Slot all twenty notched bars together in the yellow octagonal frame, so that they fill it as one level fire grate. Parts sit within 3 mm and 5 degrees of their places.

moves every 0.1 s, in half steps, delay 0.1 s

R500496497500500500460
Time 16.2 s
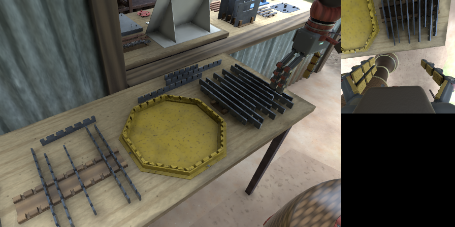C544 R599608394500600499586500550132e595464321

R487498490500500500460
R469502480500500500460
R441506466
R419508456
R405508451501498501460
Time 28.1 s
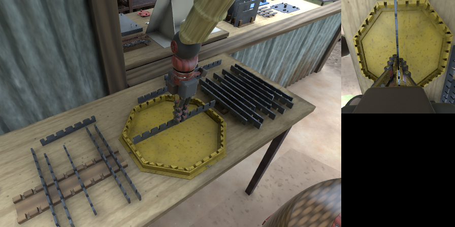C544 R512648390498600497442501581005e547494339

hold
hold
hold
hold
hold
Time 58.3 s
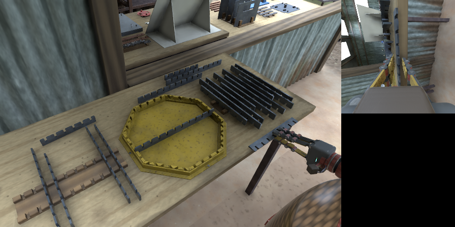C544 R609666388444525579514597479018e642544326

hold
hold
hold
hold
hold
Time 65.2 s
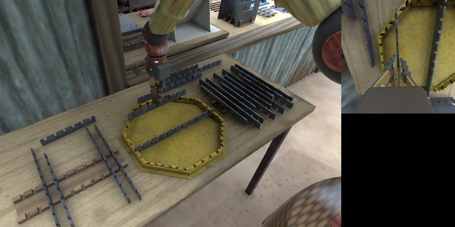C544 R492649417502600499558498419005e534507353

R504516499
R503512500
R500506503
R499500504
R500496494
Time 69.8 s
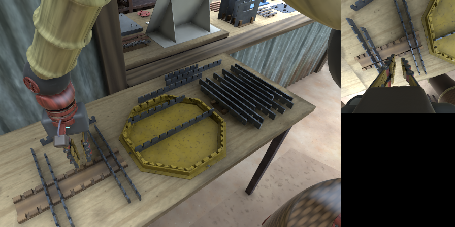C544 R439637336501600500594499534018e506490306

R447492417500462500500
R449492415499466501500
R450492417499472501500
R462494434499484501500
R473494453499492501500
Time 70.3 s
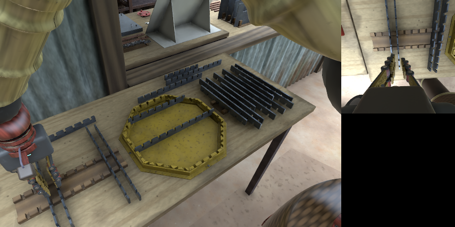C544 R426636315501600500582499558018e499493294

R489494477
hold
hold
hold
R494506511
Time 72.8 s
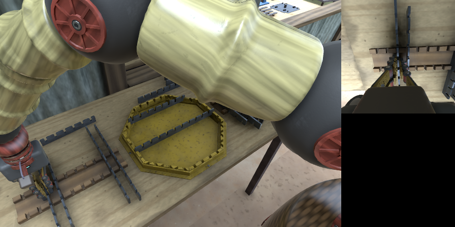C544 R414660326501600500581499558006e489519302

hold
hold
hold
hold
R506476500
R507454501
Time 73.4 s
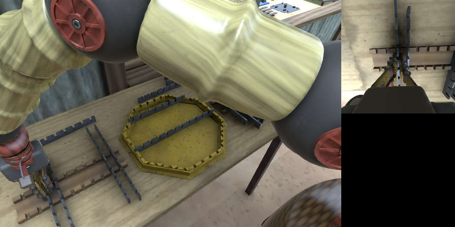C544 R414659326501600500581499558005e489518302

R511420506
R521404515500504500500
R541412535500516500500
R562440554500528500500
R572466563500536500500
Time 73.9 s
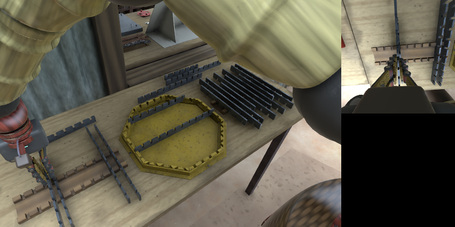C544 R422642333501600500587499549005e497502304

R571480562500538500500
R571490559500540500500
R571492556500540500500
R572492558501540499500
R572492558501540499500
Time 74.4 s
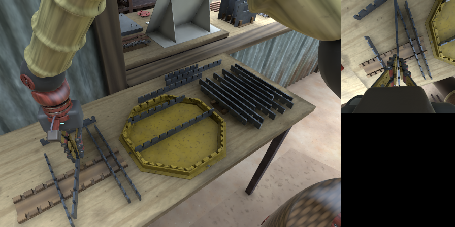C544 R439640348500600500599500516005e506495313

R571494559501540499500
R571494559500538500500
R572494561500538500500
R572494561501540499500
R571492559503540500500
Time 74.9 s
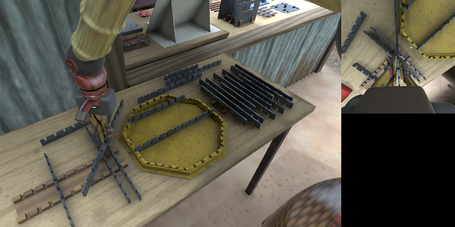C544 R457640364501600500598499480005e515491323

R571494556501540499500
R572494558501538499500
R569492561501538499500
R571494559500540500500
R571494559500540500500
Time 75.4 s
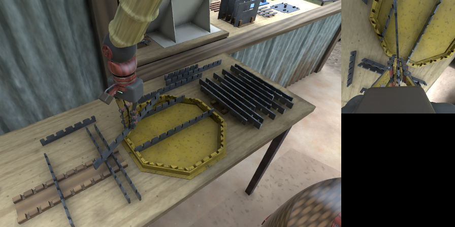C544 R474640380501600500585499447005e524490332

R572494558501540499500
R571492559501538499500
R575496563501536499500
R578502566501532499500
R578520563501522499500
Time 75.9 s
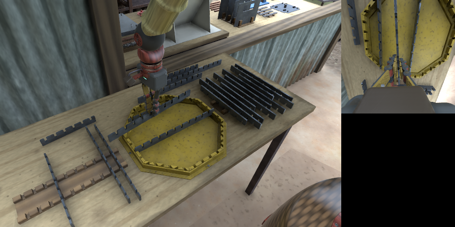C544 R493640396502600500562499422005e534490341

R568534556501510501500
R544544535
R517538514501500499500
R501522499
hold
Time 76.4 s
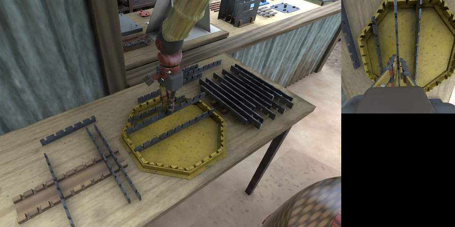C544 R502651404503600500558498419005e537498349

R501494496
hold
hold
hold
R503500500
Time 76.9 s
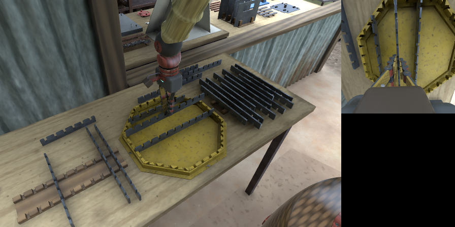C544 R502651404503600500558499419005e537498349

R501504499
R503508497
R503506500501500501500
R503506500
R501504499
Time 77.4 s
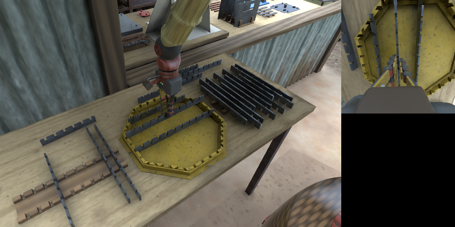C544 R502654404502600501558499419005e537500350

R500502494
R499500493
R500502494499498501500
R503506497497498503500
R506510500
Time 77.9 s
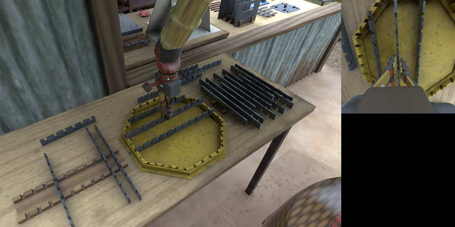C544 R501656403501600500558499419005e537501351

R506510500499498501500
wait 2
R504494499
hold
R504496499500500500512
hold
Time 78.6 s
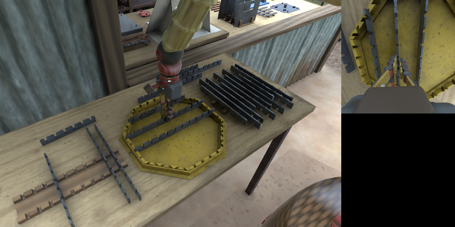C544 R502658404500600500558499419005e537503351

hold
hold
hold
hold
hold
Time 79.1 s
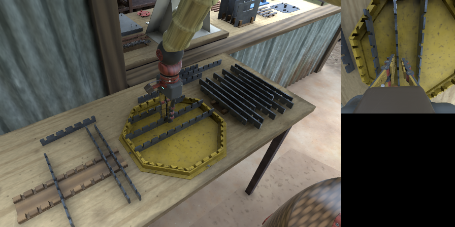C544 R502658404501600499558499419018e537503351

hold
R501474499
R501450496499498501500
R494430486499490501500
R487430470500480500500
R479444462500468500500
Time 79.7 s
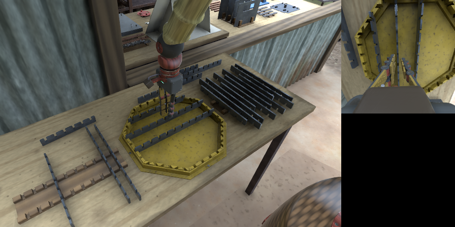C544 R501648402500600499562499421018e538494347

R474462458500462500500
R474478455499460499500
R473482453500460500500
R474484452500460500500
R472484452500460500500
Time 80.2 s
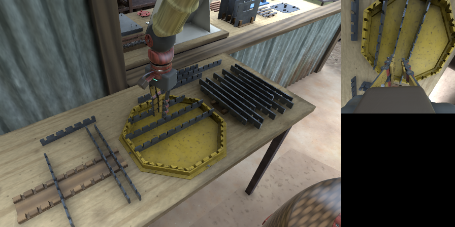C544 R494641391501600500584499446018e534488338

R473486451500460500500
R473490451499460501500
R474492452499460501500
R474494452499460499500
R473492451500460500500
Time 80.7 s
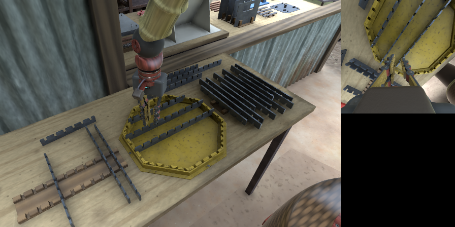C544 R486639378501600500598499480018e530485331

R472490452500458500500
R472490452499458501500
R473492451499460501500
R473494451500460500500
R473494451500460500500
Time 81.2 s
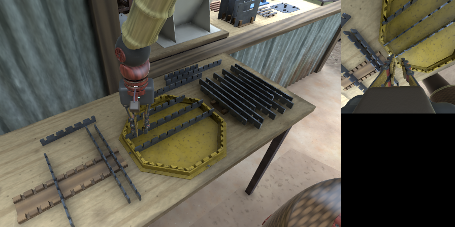C544 R478637366501600500599499516018e526483324

R472492452500460500500
R472490452500460500500
R472490449500460500500
R472492446499462501500
R474494449499472501500
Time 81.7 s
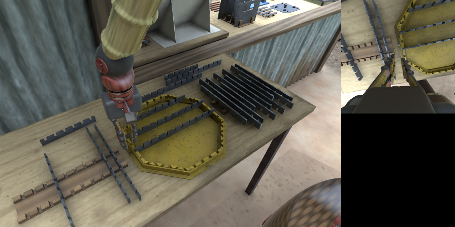C544 R470636353501600501587499550018e521481316

R477494458499484501500
R487494476
hold
hold
hold
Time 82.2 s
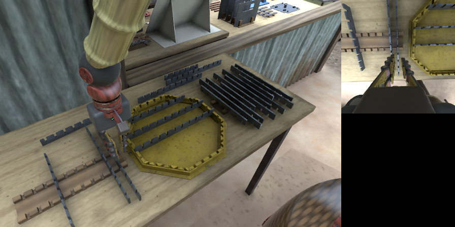C544 R466636346501600500581500559018e520481313

R496506510
R486520523
R475538540
R468550547
R473560541500500500500
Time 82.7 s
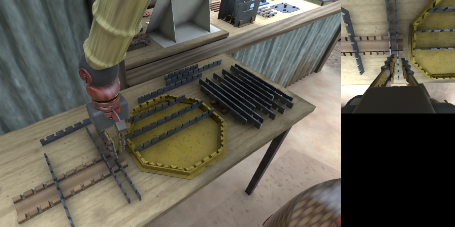C544 R462641352501600500581500559018e515490319

R482564530
R494554514
R500542503
R503530497
R503526497
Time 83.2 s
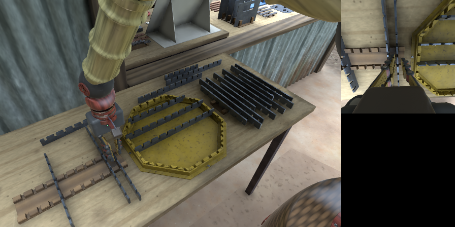C544 R458656357501600499581499559018e510501323

R503514500
hold
hold
R503496500500500500482
hold
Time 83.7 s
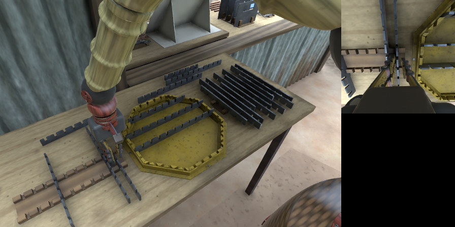C544 R458659357501600500581500559018e509503324

hold
hold
hold
hold
hold
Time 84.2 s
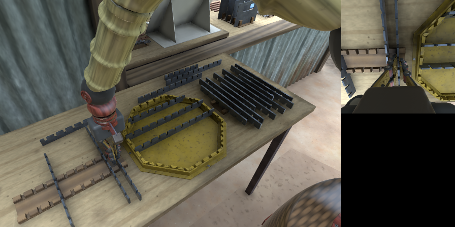C544 R458659357501600500581500559006e509503324

hold
hold
hold
R504476499
R506454500
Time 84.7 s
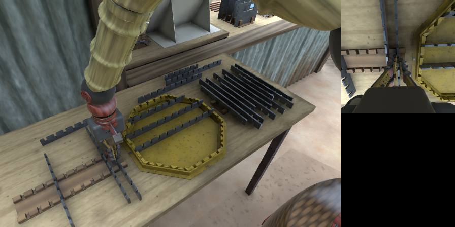C544 R458659357501600499581500558005e509503324

R507426504
R511412511500494500500
R518422521500482500500
R526448531500470500500
R530470538500462500500
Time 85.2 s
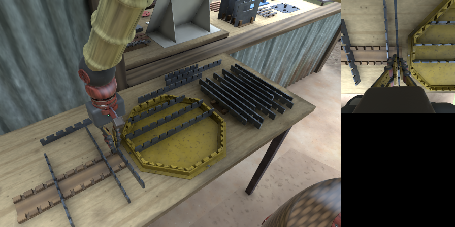C544 R461643360501600500576500565005e516491322

R530478541500462500500
R530482538501462499500
R531486537503462500500
R530488535501462501500
R531490537500462500500
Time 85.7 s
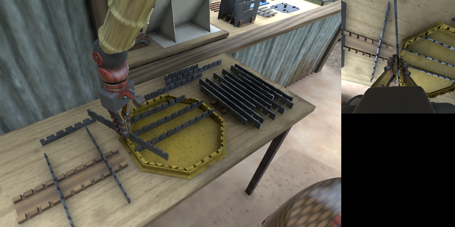C544 R468640371500600500549500587005e522490327

R533492538500462500500
R531494540501462501500
R531494540501462501500
R531494540501462499500
R531494537501462499500
